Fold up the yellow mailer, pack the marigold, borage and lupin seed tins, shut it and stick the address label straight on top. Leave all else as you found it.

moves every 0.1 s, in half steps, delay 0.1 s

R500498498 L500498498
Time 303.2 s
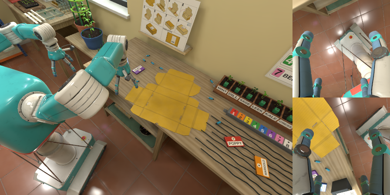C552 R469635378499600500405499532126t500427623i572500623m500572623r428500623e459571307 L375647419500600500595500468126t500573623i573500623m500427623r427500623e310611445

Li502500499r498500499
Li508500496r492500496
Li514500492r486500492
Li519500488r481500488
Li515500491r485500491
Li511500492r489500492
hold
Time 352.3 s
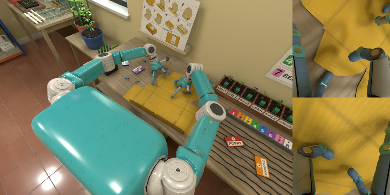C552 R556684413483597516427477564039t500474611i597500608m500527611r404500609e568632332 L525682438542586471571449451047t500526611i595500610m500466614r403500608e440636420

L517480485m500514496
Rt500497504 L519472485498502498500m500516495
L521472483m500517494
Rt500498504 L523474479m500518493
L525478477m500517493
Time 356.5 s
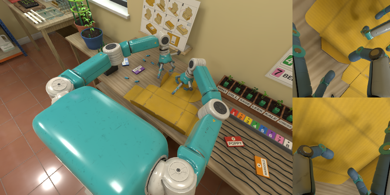C552 R557675412482597516427476564040t500473611i597500608m500527611r404500609e570628331 L533662433521597485579474444039t500526611i595500609m500474611r403500608e456618412

R562500467496500496500 L549514446
R578500462496500496500 L559520437
R586500456494502496500 L555534441502500502500
R586500454494502494500 L542548452
R574506461496500494500 L523562475
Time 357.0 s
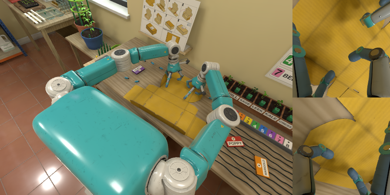C552 R576676403486598512427481566040t500473611i597500608m500527611r404500609e577628325 L546669419519597486579476444039t500526611i595500609m500474611r403500608e466619403

R558516469496500496500 L506572492
R533526482e506508490 L500562498
R512532493e500510496 L498544500
R502530496 L498526498
R498526498 L498514498
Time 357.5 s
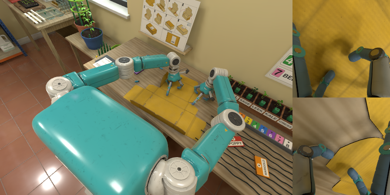C552 R587683398488599510426484566040t500473611i597500608m500527611r404500609e581630320 L548685418520597486579476444039t500526611i595500609m500474610r403500608e470627398

R498516500 L500508498m500499502
R498510502 Lm500498503
R498508502t500500501
Lm500497504
Rt500499503
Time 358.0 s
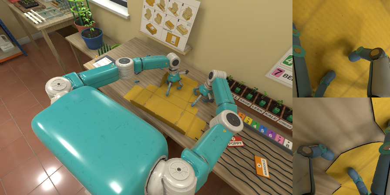C552 R587685397489599510427485566039t500474609i597500608m500527611r404500609e580632321 L548685418519597487579477444037t500526611i595500609m500476609r403500608e471628397

Lm500496504
hold
R494504504500498500500t500498504 L502508498m500495505
R492500506498498498500 L502510498
R488500509496500498500 Lm500494505
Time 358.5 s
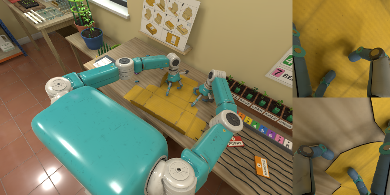C552 R586685398490599510426486566039t500474611i597500608m500527611r404500609e580631321 L548685418519597487579477444038t500526611i595500609m500475610r403500608e471628397

R486500509496500498500
R488500507500500502500 Lm500493506
R488500507506500506500
R492498506515500515500 Lm500492506
R492498504521500523500t500502500
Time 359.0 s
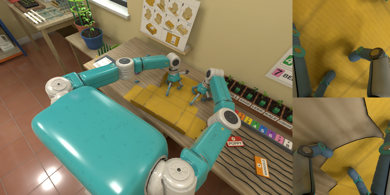C552 R584684399489599511426485566043t500470613i597500608m500527611r404500609e578631323 L548685418519597487579477444038t500526611i595500609m500475610r403500608e471628397

R492498504523498527500t500504499 Lm500492506
R492498506523498527500 L500512498m500492506
R490498506525500527500t500506499 Lm500491507
R490498506523500527500t500507498
R488500507519498523500t500509497
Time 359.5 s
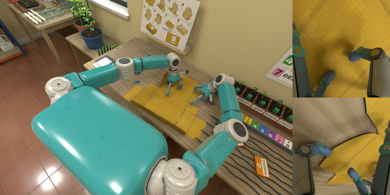C552 R584681399468590530433457560045t500468613i597500608m500527611r404500609e585636314 L548685418519597487579477444038t500526611i595500609m500475610r403500608e471628397

R484498509513498517500t500510497
R481494511t500510497 Lm500491507
R479486513t500510497
R475478515t500511496 Lm500491507
R475474515502500502500t500511496
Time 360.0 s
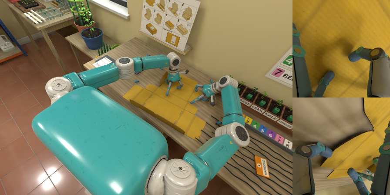C552 R583679400461585535436448557043t500470612i597500608m500527611r404500609e586638311 L547684418519597487580478444042t500526611i595500609m500471611r403500608e471627397

R473474515t500511496 Lm500494506
R471476519t500511497 Lm500495506
R469482521 Lm500496505
R471488521t500503501e493492512 Lm500496505
R473494519t500498504 Lm500496505
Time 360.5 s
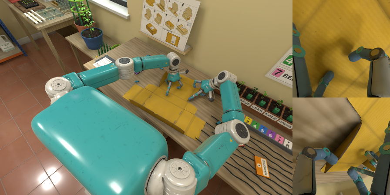C552 R579673403461585535437448557030t500483605i597500608m500527611r404500609e585635313 L547684418519597488579478443042t500526611i595500609m500471612r403500608e471627397

R475496517t500495506 Lm500497505
R477500517502498502500t500492507
R479504515502498504500t500490508 Lm500498505
R477508515504500506500t500488508
R477500515508500508500t500493504 Lm500498505
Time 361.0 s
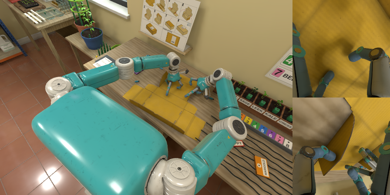C552 R573672406460584536437446556037t500476612i597500608m500527611r404500609e583635316 L547684418518597488579478444042t500526611i595500609m500472612r403500608e471627397

R477500515511500513500t500496502 Lm500499505
R477504515513500515500t500498500
R479508515513500515500
R481512513513500515500t500501499
R483514511512500511500t500502499 Lm500499505
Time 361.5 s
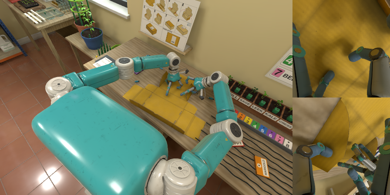C552 R567673410450574544444433549043t500469613i597500608m500527611r404500609e582640316 L547684418518597488580478444041t500526611i595500609m500472611r403500608e471628397

R488516509508500506500t500503499
R492510508t500502499 Lm500499504
Rt500502499 Lm500499504
R508492496494500496500
R519482489487500487500 Lm500499504
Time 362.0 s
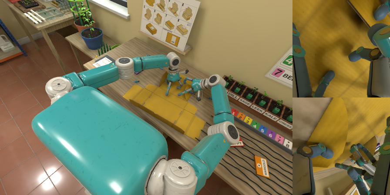C552 R565675412447571547447429547040t500473611i597500608m500527611r404500609e581644315 L547684418519597488580478444040t500526611i595500609m500473611r403500608e471628397

R529480483483500481500t500501500
R533486480479500477500 L504510492
R535488478477502477500 L504492492
R531482479477500475500 L502466492
R521462485477500475500 L500438496
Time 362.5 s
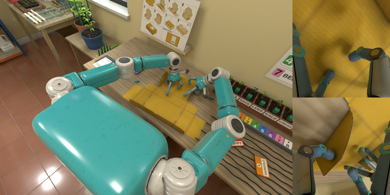C552 R574671406465588531434453559039t500474611i597500608m500527611r404500609e582632318 L548682417519597486579477444041t500526611i595500609m500472615r403500608e470626398

R510444490479500475500t500499500 L498420500m500501498
R506446494483500479500 L498428498m500502496
R504458494485500485500 L500446498
R502476496490500492500 L500470500
R500490498 L498488498
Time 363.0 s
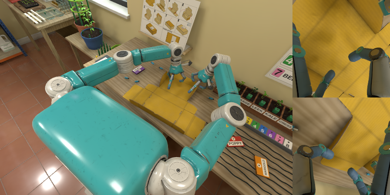C552 R576661405480596518428474564040t500473611i597500608m500527611r404500609e579622324 L548667418520597486579476444039t500526611i595500609m500474612r403500608e470619399

hold
hold
L498498500t500496502i500500499m500507502r504500503
Lt500489507i491500507r513500510
Lt500491508i491500507m500507502r516500511
Lt500489505i487500509m500508502r517500511
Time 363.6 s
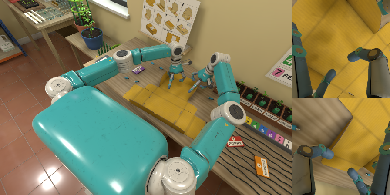C552 R577660405481597517428474564040t500473611i597500608m500527611r404500609e578621324 L548667417520597486579476444032t500523614i592500612m500478613r407500611e470618400

Lt500485500i482500510m500508502r518500509
Lt500484498i482500509m500508501r519500508
Lt500489499i481500508m500508501r519500507
Lt500496501i481500506m500508501r519500505
Lt500501502i480500505m500508500r520500504
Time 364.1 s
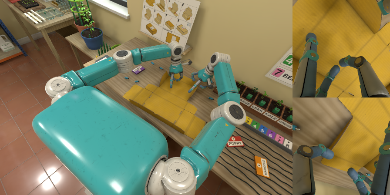C552 R577660405481597517428474564040t500473611i597500608m500527611r404500609e578621324 L548667418520597486579476444001t500503618i566500627m500488616r434500626e470618400

Lt500503503i480500503m500508500r520500502
Lt500503503i480500502m500508500r520500501
Li480500500m500506500r520500499
R498500500t500505500m500496500 L496496496500502500500i493500500m500503500r506500500
R496510498496496494500m500495500e496496504 L485492487502510498500t500500501i493500500m500503500r506500499
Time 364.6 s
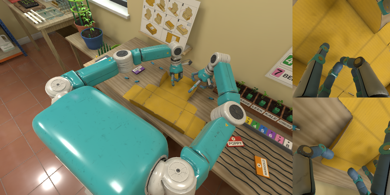C552 R577660405481597517428474564040t500473611i597500608m500527611r404500609e578621324 L548667418520597486579476444000t500506623i538500632m500495619r462500629e470618400

R496526496492494490500t500505500m500495500 L471490477504518496500i493500499m500502500r506500499
R494540496489490485500t500503500m500495500 L454486462506526494500i493500499m500502500e433514561
R494552496487488481500t500503500m500495500 L442484451508532494500i493500499m500501501r506500499e433516557
R492552496485486479500t500503500m500495500 L433480443510538494500i494500499r505500499
R492548494487488481500t500503500m500495500 L423476434512546493500i494500499m500500501r505500499
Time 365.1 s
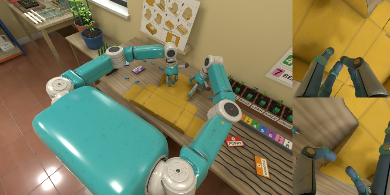C552 R576671404492599507420490560026t500480611i597500608m500519611r404500609e573623328 L537664409521597487563477426000t500507624i527500631m500496621r472500628e453621414

R494534496489492487500t500504500m500495500 L417476430512548493500i494500499m500499501
R498518498494496494500t500504500m500495500 L417478428512550493500i494500499r504500500
Rt500504500m500495500 L425488426512546495500i494500498m500499501r504500500
Rt500504500m500495500 L441510427510536496500i495500499m500499501r504500500
Rt500504500m500495500 L463536430506524498500i496500499m500499501r505500499
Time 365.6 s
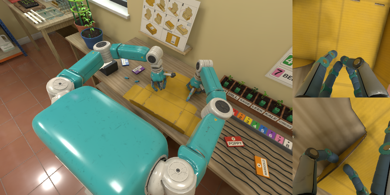C552 R575678403500600500417500556015t500485611i597500608m500513612r404500609e571625330 L518660392522597490529484406000t500507624i519500630m500495622r477500627e440620421

Rt500505500m500494500 L485562437i497500499m500499501r505500499
Rt500505500m500494500 L499572444i498500499r505500499
Rt500505500m500494500 L502562460r505500499
R498496498t500505500 L499546478i499500499r505500499
Rt500501499m500497498 L498534490i498500499r505500498
